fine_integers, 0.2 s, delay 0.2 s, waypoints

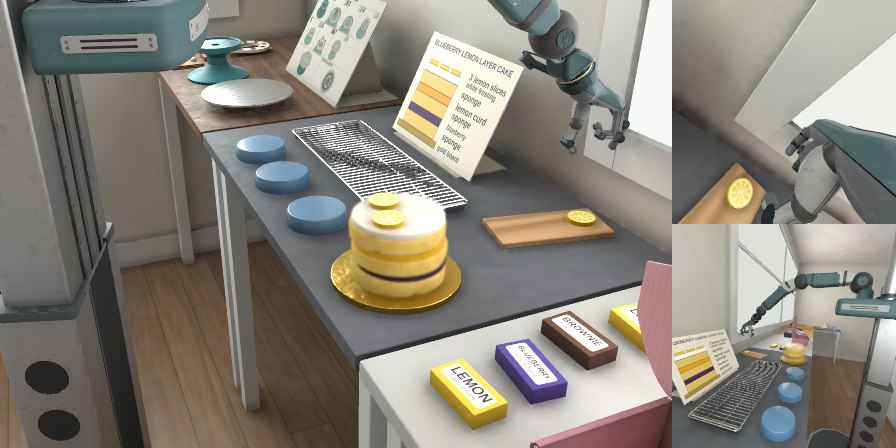R 790 142 1011, 0 0 -100, 98 17 0, 40, tips 15 9 116, 15 84 116, 6 43 74. Camera 269 -979 1469, 6 89 -46, 100 -7 -1
78964,14212,101085,-20181,-24059,77,3967,1535,915,11552,1468,8432,11593,628,4331,7427

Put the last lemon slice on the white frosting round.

78997,14175,95110,-20169,-24059,67,3963,1526,907,11550,1529,8339,11532,631,4337,7324
